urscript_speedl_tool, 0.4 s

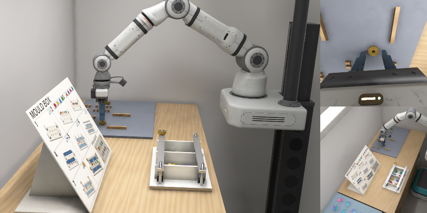R -223 487 1596, 1 100 0, 11 0 -99, 42. Base. Camera 537, 1 27 96, 100 -4 0

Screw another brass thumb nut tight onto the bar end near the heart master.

speedl(in_tool([0.003, 0.000, 0.028, 0.00, 0.00, 0.00]), a=5)
rq_move(157)
set_base([0.000, 0.000, 0.000])
